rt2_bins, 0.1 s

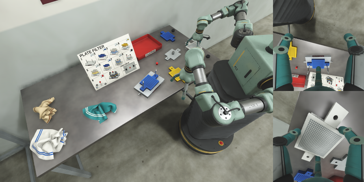R 184 -528 33, 0 0 -100, 84 54 0, 115, tips 0 -60 148, 60 32 147, -60 32 147. L 443 55 210, 0 0 -100, 22 98 0, 142, tips 0 82 147, 71 -41 147, -71 -41 147. Base. Camera 705 561 913, 3 -57 -82, -100 2 -5

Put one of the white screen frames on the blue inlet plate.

0 131 130 139 128 128 133 75 128 128 128 128 128 128 128 128 128 128 128 128 128 128 128 0 128 128 128 128 128 128 128 128 128 128 128 128
